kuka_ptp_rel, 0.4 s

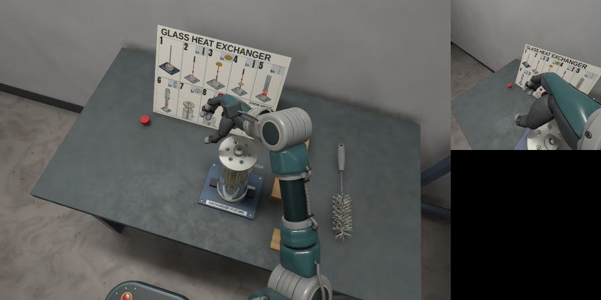R joints 51 43 -24 99 86 -82 28, 554 -117 319, -23 57 -79, 93 37 0, 53, tips 15 13 124, 23 82 125, 6 79 125, -10 41 66, -22 39 59. Torso joints 665. Base. Camera 205 -235 918, 45 9 -89, 28 -96 4

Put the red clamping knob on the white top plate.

PTP_REL {A1 6.68, A2 -10.59, A3 -11.98, A4 -1.75, A5 -14.45, A6 0.62, A7 3.03}
GRIP(42.5)
SET_thumb({thumb_x 0.0, thumb_y 4.6, thumb_z -0.9})
SET_index({index_x 0.0, index_y -2.3, index_z 0.0})
SET_middle({middle_x 0.0, middle_y -6.0, middle_z -1.0})
SET_ring({ring_x 0.0, ring_y 0.3, ring_z -1.2})
SET_little({little_x 0.8, little_y 0.4, little_z -1.0})
